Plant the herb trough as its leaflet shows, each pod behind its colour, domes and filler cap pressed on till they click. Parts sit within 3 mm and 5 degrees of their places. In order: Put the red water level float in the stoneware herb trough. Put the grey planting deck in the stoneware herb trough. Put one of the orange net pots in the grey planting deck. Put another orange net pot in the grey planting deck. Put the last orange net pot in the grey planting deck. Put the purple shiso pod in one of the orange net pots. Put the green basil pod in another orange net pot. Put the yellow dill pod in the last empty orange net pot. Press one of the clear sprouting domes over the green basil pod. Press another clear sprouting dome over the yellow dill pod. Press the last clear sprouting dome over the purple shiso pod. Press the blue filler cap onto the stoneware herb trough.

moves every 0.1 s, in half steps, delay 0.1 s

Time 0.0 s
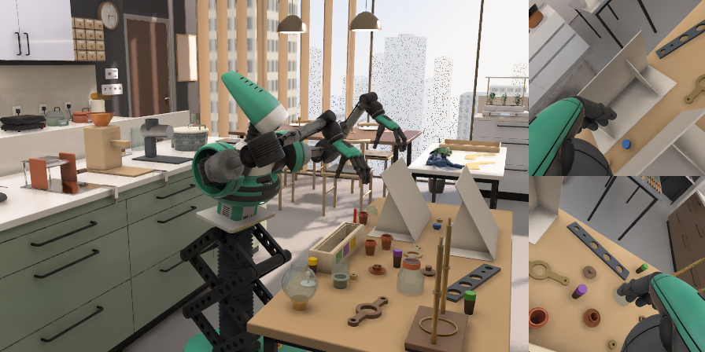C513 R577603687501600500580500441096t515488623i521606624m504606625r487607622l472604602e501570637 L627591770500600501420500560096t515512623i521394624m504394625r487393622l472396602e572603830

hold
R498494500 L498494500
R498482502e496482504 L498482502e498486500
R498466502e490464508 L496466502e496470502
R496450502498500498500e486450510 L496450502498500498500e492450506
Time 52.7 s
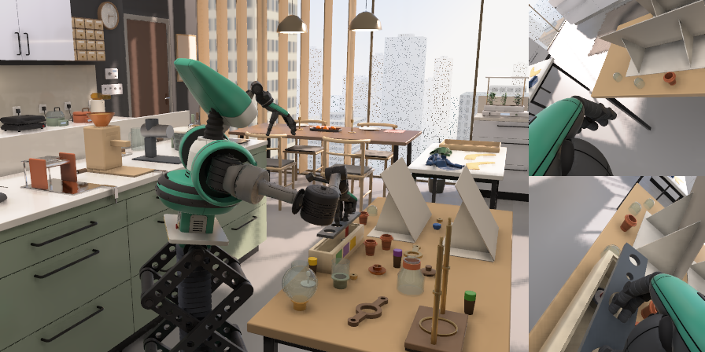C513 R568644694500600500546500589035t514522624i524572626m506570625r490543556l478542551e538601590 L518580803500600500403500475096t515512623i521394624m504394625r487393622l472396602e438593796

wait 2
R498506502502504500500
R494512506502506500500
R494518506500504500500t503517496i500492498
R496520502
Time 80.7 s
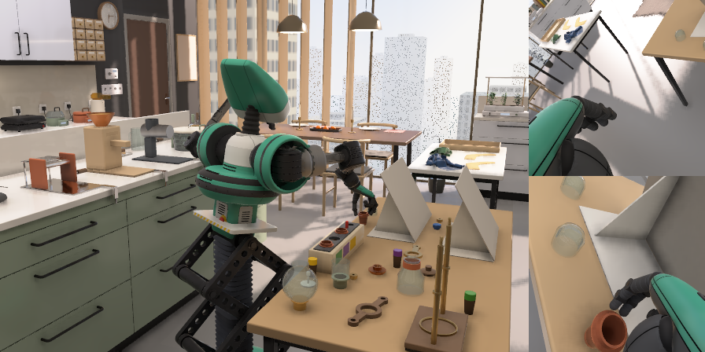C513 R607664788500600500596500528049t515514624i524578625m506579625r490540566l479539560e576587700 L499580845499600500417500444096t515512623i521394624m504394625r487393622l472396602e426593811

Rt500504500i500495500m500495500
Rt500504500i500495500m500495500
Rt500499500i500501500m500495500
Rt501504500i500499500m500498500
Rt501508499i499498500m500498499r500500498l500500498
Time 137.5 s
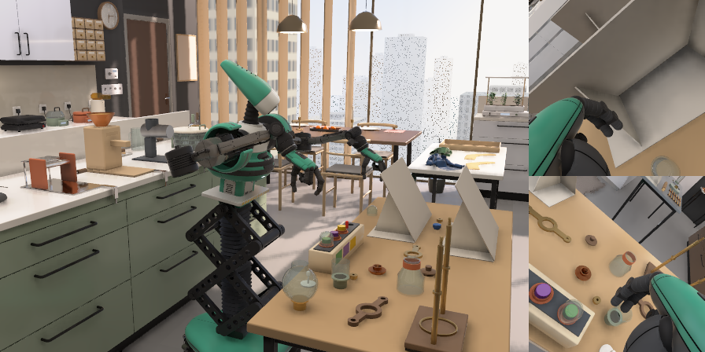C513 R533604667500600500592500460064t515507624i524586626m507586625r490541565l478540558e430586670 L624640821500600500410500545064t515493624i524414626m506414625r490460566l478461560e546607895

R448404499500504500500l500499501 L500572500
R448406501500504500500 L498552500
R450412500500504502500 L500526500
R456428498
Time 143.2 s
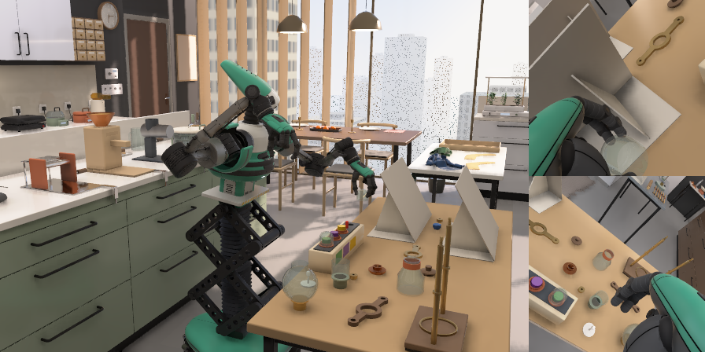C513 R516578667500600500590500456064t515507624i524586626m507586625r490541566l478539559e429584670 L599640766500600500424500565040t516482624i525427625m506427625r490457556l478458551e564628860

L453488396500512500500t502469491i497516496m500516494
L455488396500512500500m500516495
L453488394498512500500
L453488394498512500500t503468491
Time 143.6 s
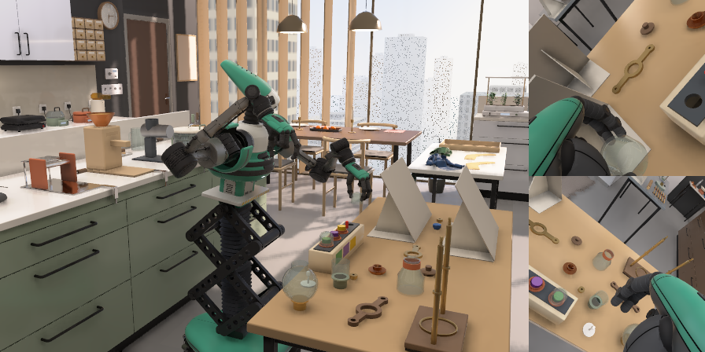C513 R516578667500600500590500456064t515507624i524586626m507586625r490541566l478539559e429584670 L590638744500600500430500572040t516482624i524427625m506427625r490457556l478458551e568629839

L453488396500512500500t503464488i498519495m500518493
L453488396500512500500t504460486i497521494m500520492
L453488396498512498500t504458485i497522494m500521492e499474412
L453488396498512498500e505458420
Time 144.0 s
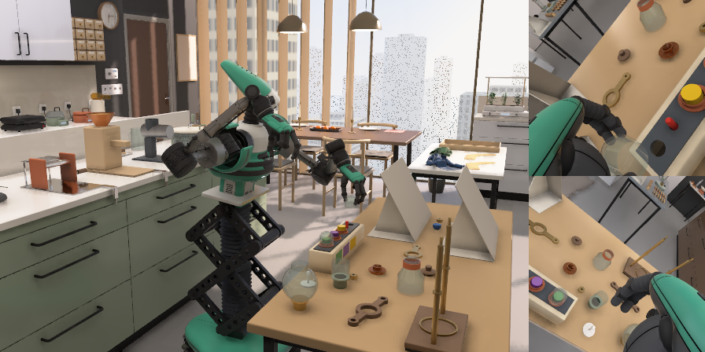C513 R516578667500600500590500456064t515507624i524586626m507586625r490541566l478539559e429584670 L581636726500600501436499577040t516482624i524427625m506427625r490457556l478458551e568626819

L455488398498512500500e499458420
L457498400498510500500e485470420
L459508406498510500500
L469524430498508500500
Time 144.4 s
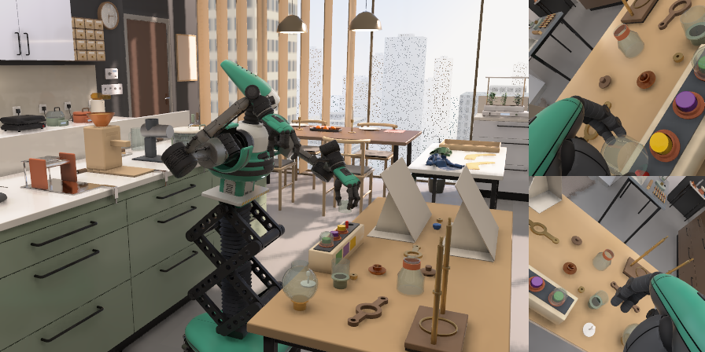C513 R516578667500600500590500456064t515507624i524586626m507586625r490541566l478539559e429584670 L572635705500600501442499581040t516482624i524427625m506427625r490457556l478458551e566619803

L482540462498506500500
L496536488
L500518500
Lt502466490i497517496m500517495r500499499
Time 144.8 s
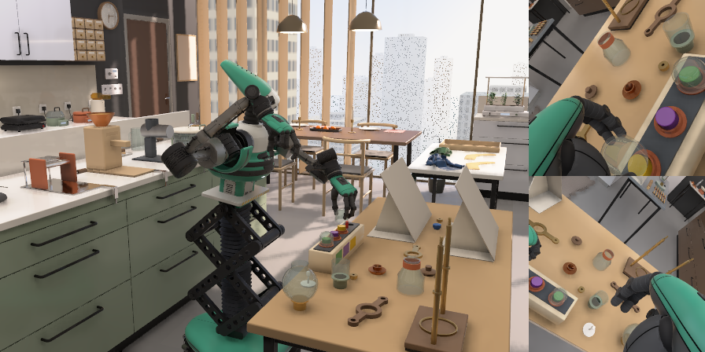C513 R516578667500600500590500456064t515507624i524586626m507586625r490541566l478539559e429584670 L570641700500600500444500583040t516482624i524427625m506427625r490457556l478458551e563620800

Lt502469491i497516496m500515495
L500500500
L502508502i498516496
L502522504
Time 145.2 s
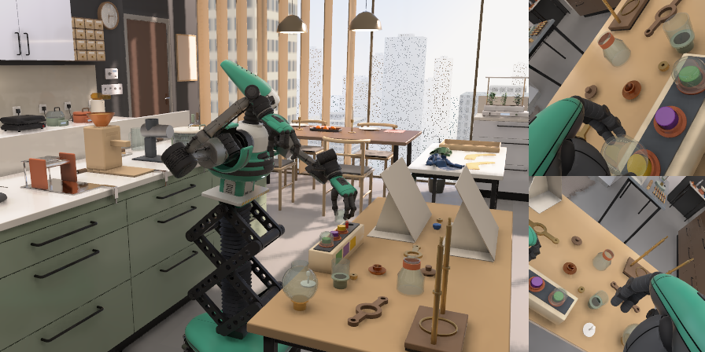C513 R516578667500600500590500456064t515507624i524586626m507586625r490541566l478539559e429584670 L570642700500600500444500583040t516482624i524427625m506427625r490456555l478458551e563621801

L502530506498500502500
L502532506
L502526506
L500522502
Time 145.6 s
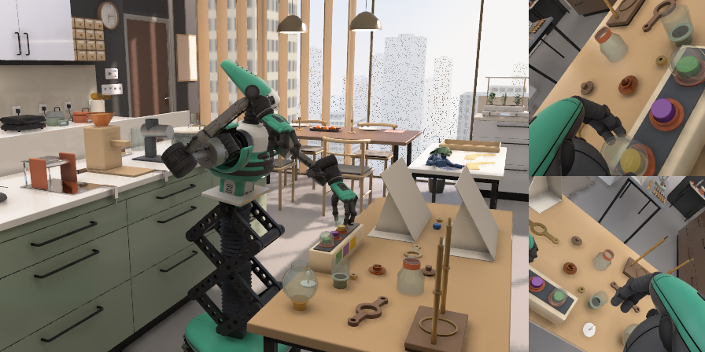C513 R516578667500600500590500456064t515507624i524586626m507586625r490541566l478539559e429584670 L570648701499600499444500583040t516482624i524427625m506427625r490456555l478458551e563624803

L500518500
L500516500
L500514500
L500514500
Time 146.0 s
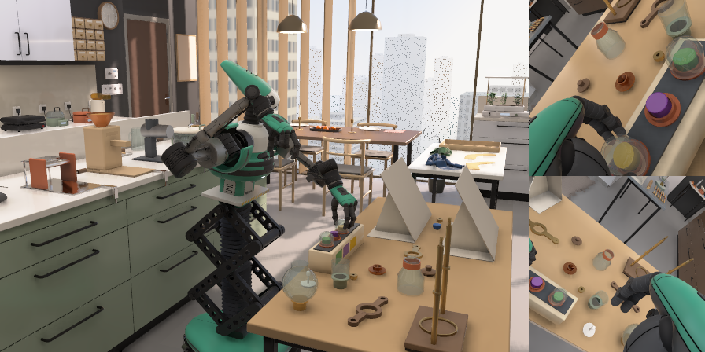C513 R516578667500600500590500456064t515507624i524586626m507586625r490541566l478539559e429584670 L570651701499600499444501583040t516482624i524427625m506427625r490456555l478458551e562625804

L500518502t502466490i497518496m500517494
L500522502t503462488i497519495m500519494
L500526502t503458485i497522494m500521492
L502530502
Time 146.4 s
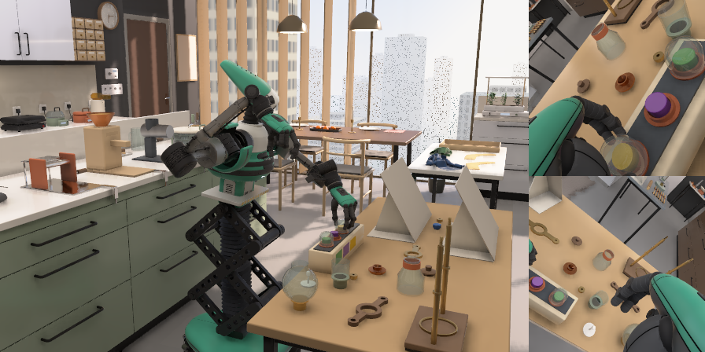C513 R516578667500600500590500456064t515507624i524586626m507586625r490541566l478539559e429584670 L570652701500600498444502583040t515482624i524427625m506427625r490456555l478458551e562626804

Lt504458485
hold
L500522502
L500512502
L500502502
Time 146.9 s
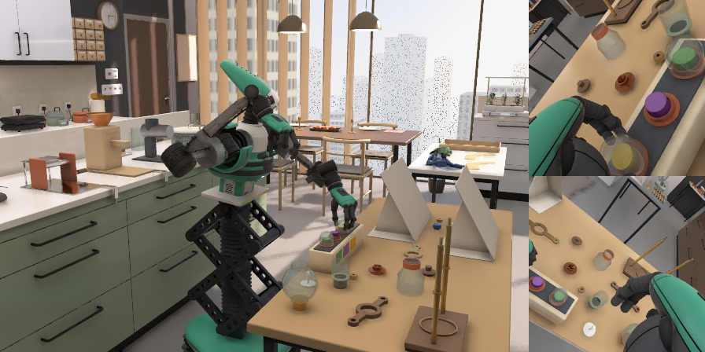C513 R515578667500600500590500456064t515507624i524586626m507586625r490541566l478539559e429584670 L570652701500600498444501583040t515482624i525427625m506427625r490456555l478458551e562626804

L500488502
L500486502
L500488500t503462487i497519495m499518494
Lt502469491i498515496m499515495
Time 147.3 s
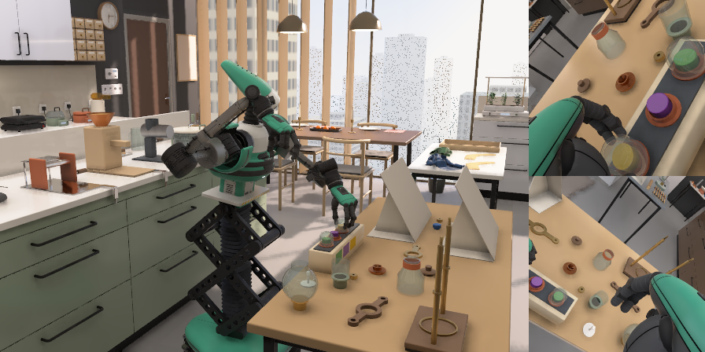C513 R516578667500600500590500456064t515507624i524586626m507586625r490541566l478539559e429584670 L570650701499600499444500583040t515482624i525427625m506427625r490456555l478458551e562625803

hold
hold
L500502500
L498508500
L498510500
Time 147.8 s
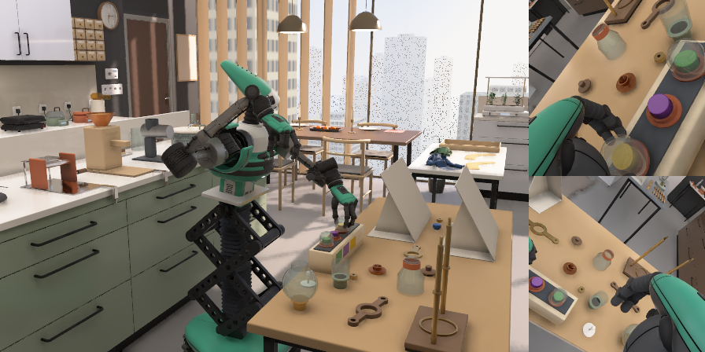C513 R516578667500600500590500456064t515507624i524586626m507586625r490541566l478539559e429584670 L570650701499600499444500583040t515482624i525427625m505427625r490456555l478458551e562625803

L500506502
hold
hold
Lt502472493i497514497m500514496
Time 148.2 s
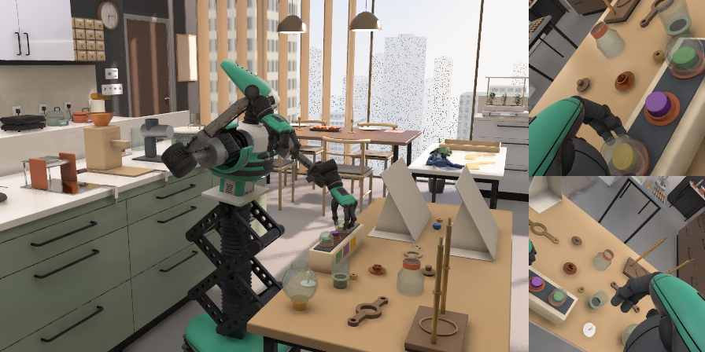C513 R516578667500600500590500456064t515507624i524586626m507586625r490541566l478539559e429584670 L570651701499600499444500583040t515482624i525427625m505427625r490456555l478458551e562626804

Lt501487498i499506499m500506499
Lt500501500i501500500m500499500
L500498500i501499500
Lt500501500i500498500m500498500
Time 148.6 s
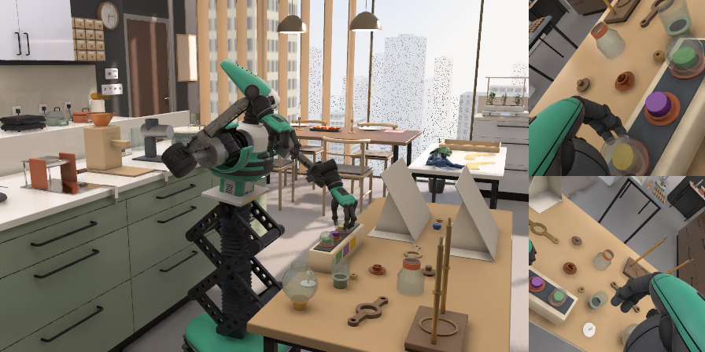C513 R516578667500600500590500456064t515507624i524586626m507586625r490541566l478539559e429584670 L570651701499600499444500583044t515485624i526426626m505425625r490456555l478458551e562626804

Lt500501500i499498500m500498500
Lt500503500i500496500m500496500
Lt500508500i499491500m500491500r500502504l500502504
Lt500509500i499490500m501490500r500504505l500501503
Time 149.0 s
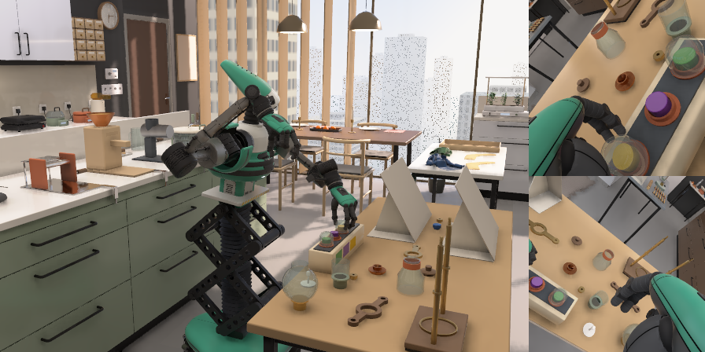C513 R516578667500600500590500456064t515507624i524586626m507586625r490541566l478539559e429584670 L570651701499600499444500583055t515489624i525419626m505419625r490458557l478459552e562626804

Lt500506500m501493500r500501505l501502506
Lt500502500r500501503
Ll500500503
Lr500500502l500500502
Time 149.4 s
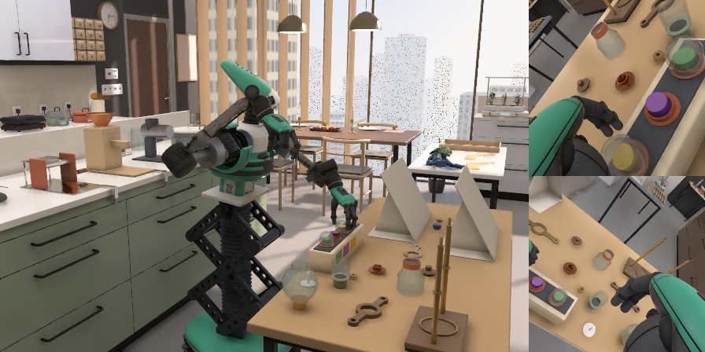C513 R516578667500600500590500456064t515507624i524586626m507586625r490541566l478539559e429584670 L570651701499600499444500583064t515493624i524414626m506414625r490459562l478460557e562626804

L500498500r500500502l500500502
L500496500l501501502
L500476500r500500502
L500450502r500500502e512476492
L504448530500502500500
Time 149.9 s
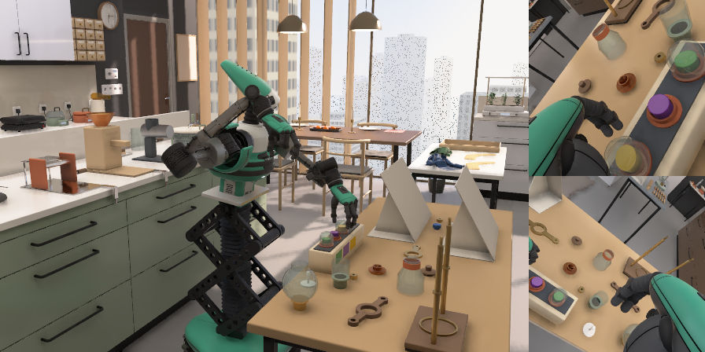C513 R516578667500600500590500456064t515507624i524586626m507586625r490541566l478539559e429584670 L570645701499600499444501583064t515493624i524414626m506414625r490459565l479461559e563624803

L513470570r500500502
L521492602502504500500
L523500614
L523504616500504502500
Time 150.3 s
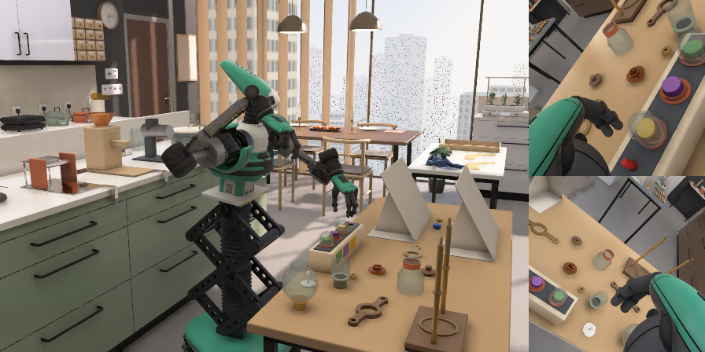C513 R516578667500600500590500456064t515507624i524586626m507586625r490541566l478539559e429584670 L574642719500600499446501584064t515493624i524414626m506414625r490459566l479461559e568626818

L523506616500504502500e513512614
L523506616502504500500
L523506618502504500500
L523506618502504502500
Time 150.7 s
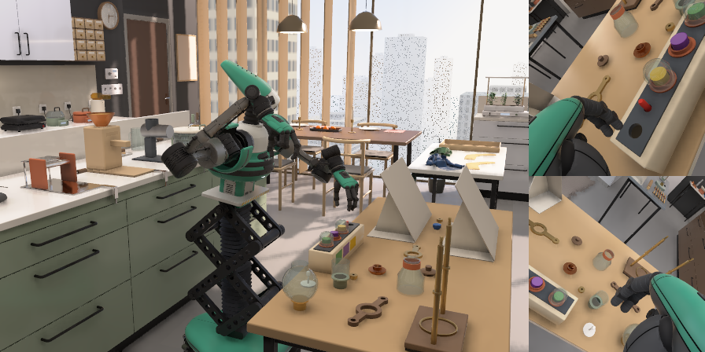C513 R516578667500600500590500456064t515507624i524586626m507586625r490541566l478539559e429584670 L578643742500600498448501585064t515493624i524414626m506414625r490459566l479461559e569628842

L523506618502504502500
L525504616502504500500
L529504614502504500500
L535506614502504502500
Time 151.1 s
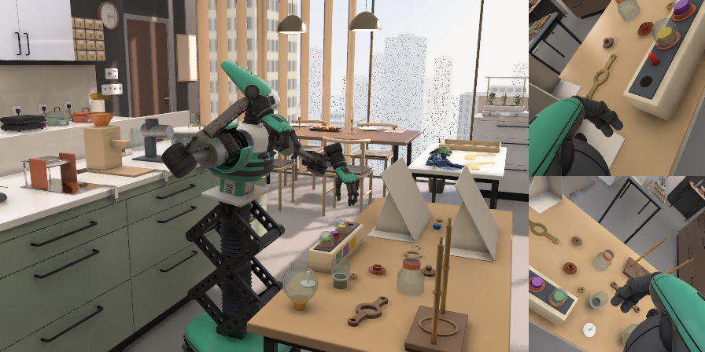C513 R516578667500600500590500456064t515507624i524586626m507586625r490541566l478539559e429584670 L583644766500600499450501587064t515493624i524414626m506414625r490459566l479461559e564623867

L539506612502504502500
L547504608500504500500e455412606
L553504605500504500500
L559504601500504500500
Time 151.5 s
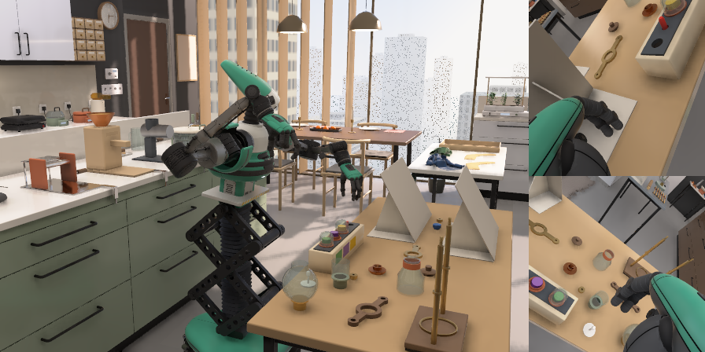C513 R516578667500600500590500456064t515507624i524586626m507586625r490541566l478539559e429584670 L593645788500600499453501588064t515493624i524414626m506414625r490459566l479461559e554606890

L565504597502504502500
L571502591500504500500
L577502587500504500500
L579504585500504500500
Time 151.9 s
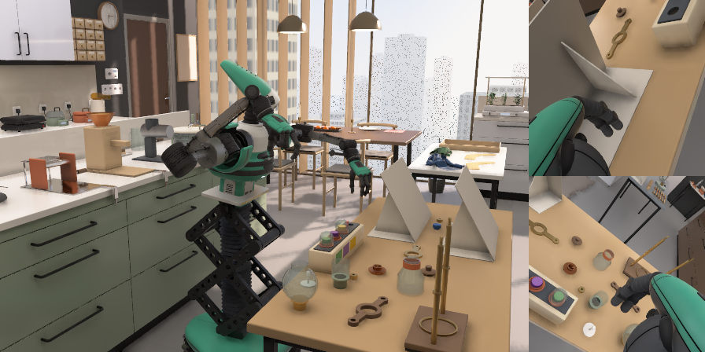C513 R516578667500600500590500456064t515507624i524586626m507586625r490541566l478539559e429584670 L607646808500600499456500590064t515493624i524414626m506414625r490459566l479461559e549589897

L581504583500504500500
L583504581500504500500
L583504579500504500500
L583504579502504500500
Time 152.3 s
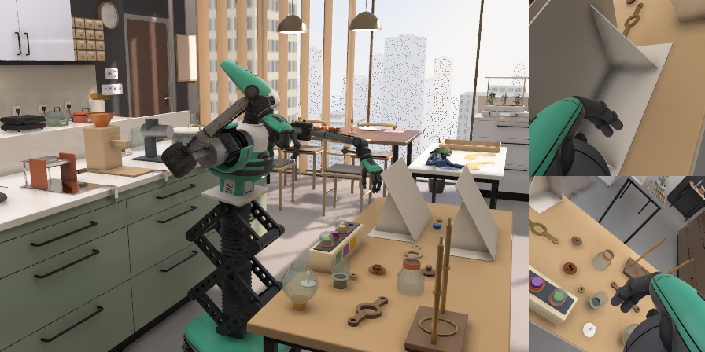C513 R516578667500600500590500456064t515507624i524586626m507586625r490541566l478539559e429584670 L625647824500600499458501591064t515493624i524414626m506414625r490459566l479461559e550592897

L583506579502504500500
L583506579502504500500
L581510577502504500500
L577522571502504500500
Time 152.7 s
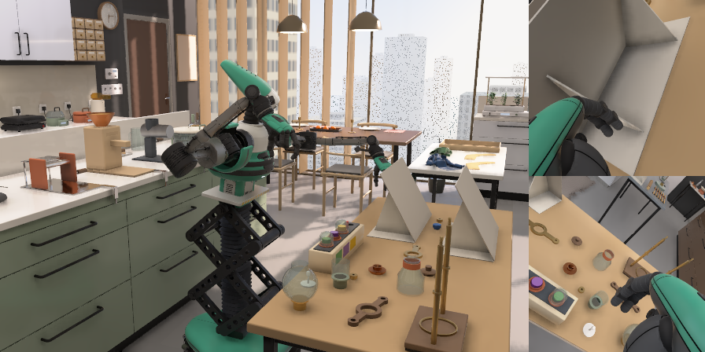C513 R516578667500600500590500456064t515507624i524586626m507586625r490541566l478539559e429584670 L642648841500600499460501592064t515493624i524414626m506414625r490459566l479461559e556604889

L569538563502504500500
L548550544502504500500
L524552522
L508540506
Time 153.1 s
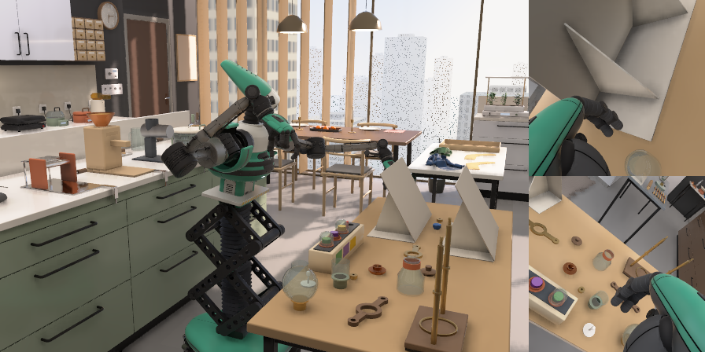C513 R516578667500600500590500456064t515507624i524586626m507586625r490541566l478539559e429584670 L652658851499600499463501593064t515493624i524414626m506414625r490459566l479461559e564609878

L502518502
hold
hold
L502514500
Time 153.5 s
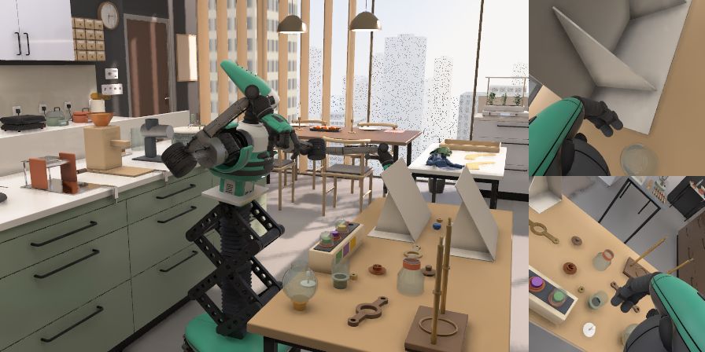C513 R516578667500600500590500456064t515507624i524586626m507586625r490541566l478539559e429584670 L653660851500600500463500593064t515493624i524414626m506414625r490459566l479461559e564610878

L506530500
L504542500
L502544500
L500540500
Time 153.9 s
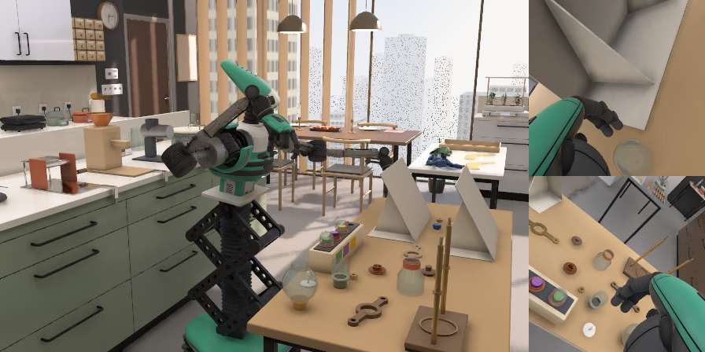C513 R516578667500600500590500456064t515507624i524586626m507586625r490541566l478539559e429584670 L653669851500600500462500593064t515493624i524414626m506414625r490459566l479461559e565612875

L500530500
L500516500
hold
hold
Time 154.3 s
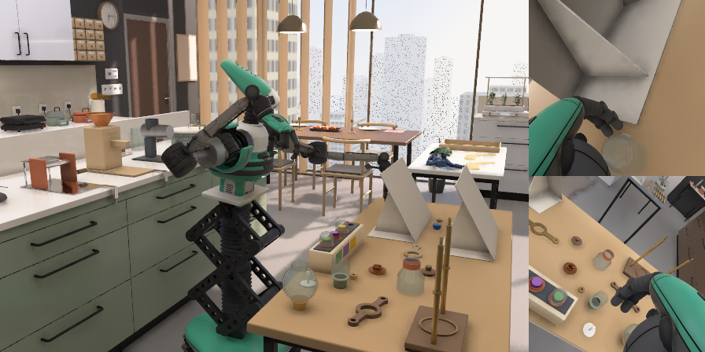C513 R516578667500600500590500456064t515507624i524586626m507586625r490541566l478539559e429584670 L653672851500600500462500593064t515493624i524414626m506414625r490459566l479461559e566614873

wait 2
Lt500497500i500502500m500503500
Lt500495500i500505500m500505500
Lm500505500
Lt500495500i500505500m500505500
Lt500496500i500505500m500505500
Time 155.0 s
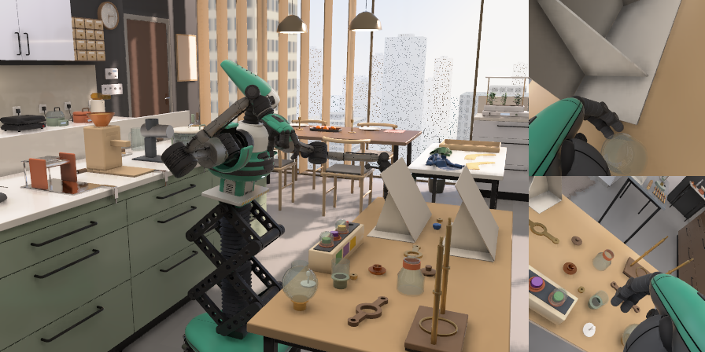C513 R516578667500600500590500456064t515507624i524586626m507586625r490541566l478539559e429584670 L653672851500600500462500593055t515489624i524418626m506419625r490459566l479461559e566614873

Lt500496500i500505500m500505500
Lt500496500i500505500m500505500
Lt499496500i500505500m500505500
Lt499496500i500506500m500505500
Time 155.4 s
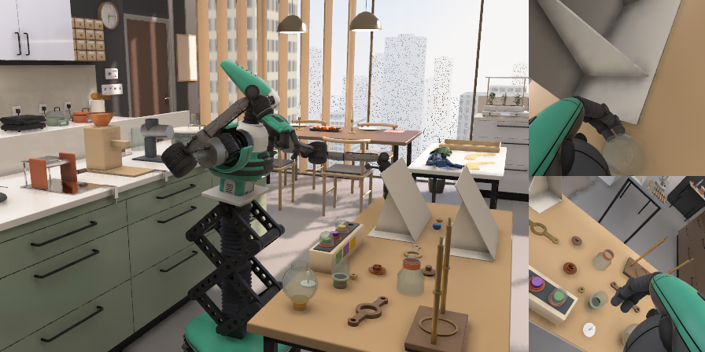C513 R516578667500600500590500456064t515507624i524586626m507586625r490541566l478539559e429584670 L653672851500600500462500593046t516485624i524424626m506424625r490459566l479461559e566614873

Lt500501500i500502500m500500499
Lt501484498i499507499m500507498r500500499l500500499
Lt503468492i498514497m500514495r500500497l500500498
Lt504456485i498520494m499520493l501500497
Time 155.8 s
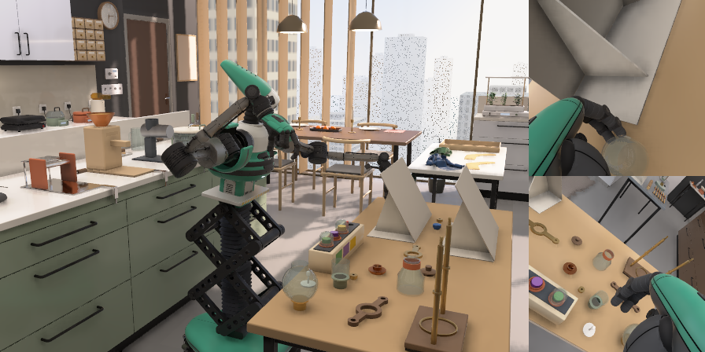C513 R516578667500600500590500456064t515507624i524586626m507586625r490541566l478539559e429584670 L653672851500600500462500593042t515484625i524427626m506426625r490459566l479461559e566614873

Lt504459485r500500497
Lt504458484i497523493m499523492r500500497l501499497
hold
Lr500500497l500500498
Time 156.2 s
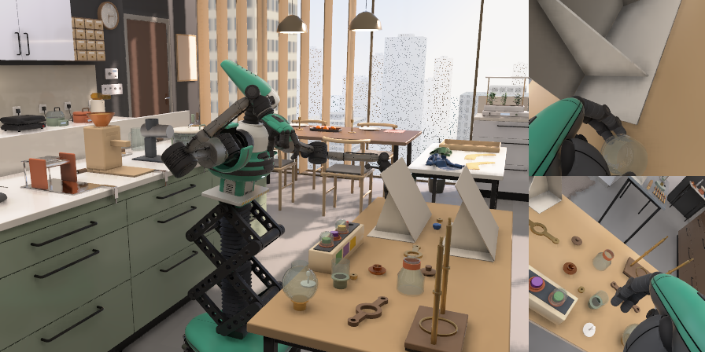C513 R516578667500600500590500456064t515507624i524586626m507586625r490541566l478539559e429584670 L653672851500600500462500593040t515481624i524427625m506426625r491459561l479460555e566614873

L500494500r499500497l500500498
L500470500
L498440498500502500500r500499497l500499498e494476522
L488416490
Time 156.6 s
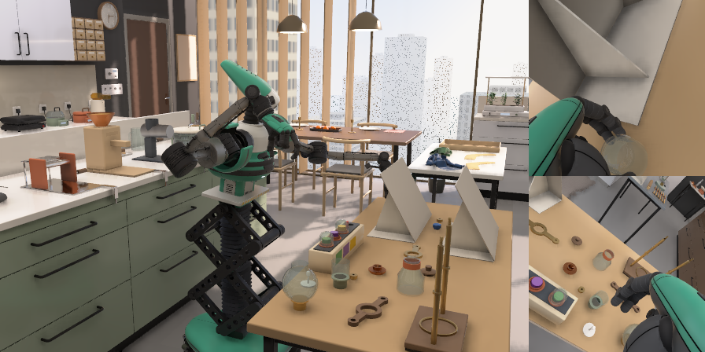C513 R516578667500600500590500456064t515507624i524586626m507586625r490541566l478539559e429584670 L654668851500600500462500593040t515481624i524427625m506426625r490460559l479460553e565611875

L474408478500502500500
L458414460500502500500r499499499l500499499
L443430447500504500500
L433450435
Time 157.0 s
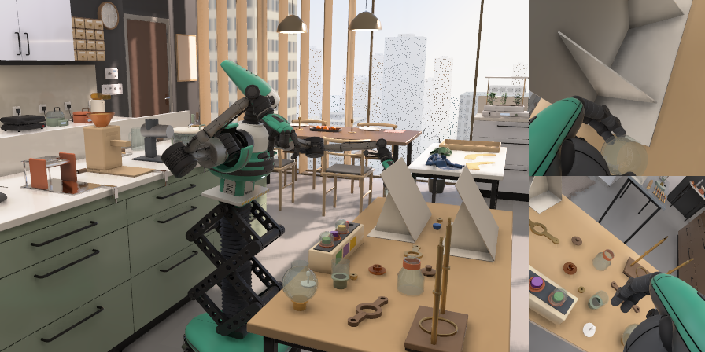C513 R516578667500600500590500456064t515507624i524586626m507586625r490541566l478539559e429584670 L647650845501600501464499593040t515481624i524427625m506426625r490458557l479459552e559606885

L427464427498504500500r500499499
L423476423
L421486423498504502500
L421492421e482460522
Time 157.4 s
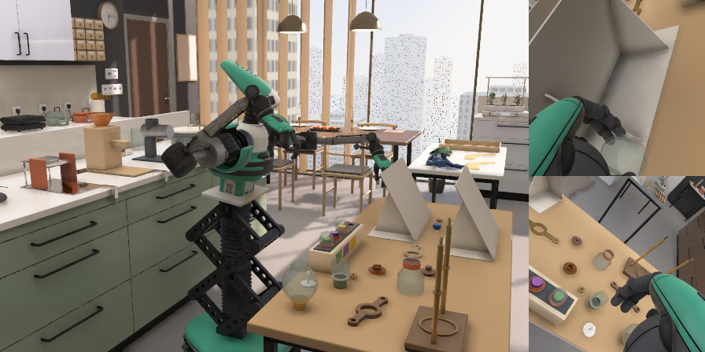C513 R516578667500600500590500456064t515507624i524586626m507586625r490541566l478539559e429584670 L632644830501600501467500594040t515481624i524427625m506426625r490457556l478459551e553599893

L421494421500502500500e488462516
L423492421500502500500
L421494421498504500500
L423492421498504500500
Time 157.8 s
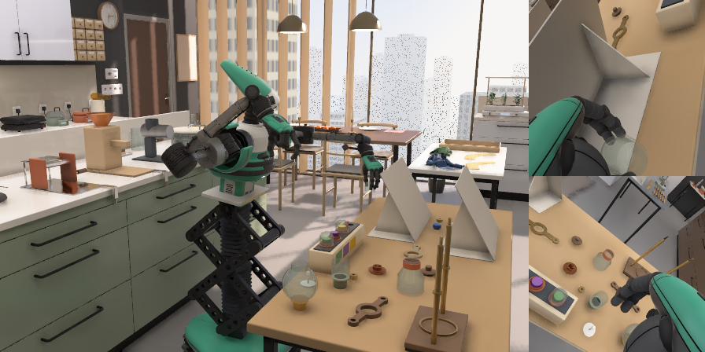C513 R516578667500600500590500456064t515507624i524586626m507586625r490541566l478539559e429584670 L615642813500600501469499595040t515481624i524427625m506426625r490457556l478459551e551594896

L423494421
L425494419498502500500
L429494417498504500500
L433494413
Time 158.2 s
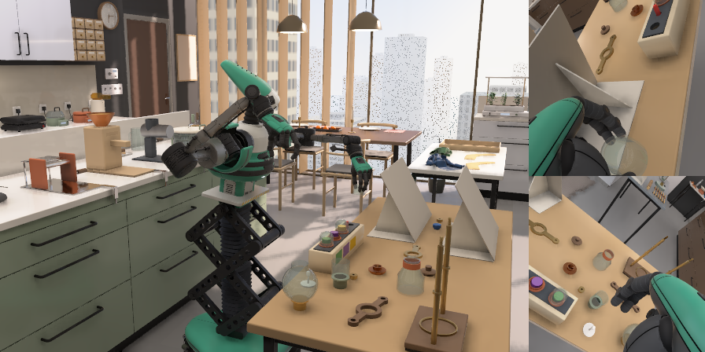C513 R516578667500600500590500456064t515507624i524586626m507586625r490541566l478539559e429584670 L599641797500600500471500596040t515481624i524427625m506426625r490457556l478459551e554601892

L437494409500504502500
L441494405
L445492403500504500500
L449492399
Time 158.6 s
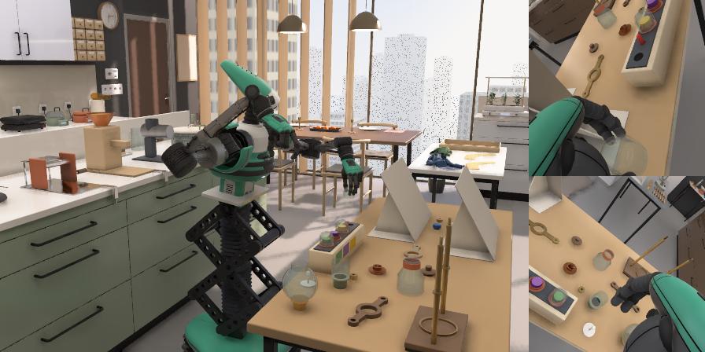C513 R516578667500600500590500456064t515507624i524586626m507586625r490541566l478539559e429584670 L586640778499600500473500596040t515481624i524427625m506426625r490457556l478459551e562615877

L455492396500504500500
L461494396
L465492394500504498500
L469492392
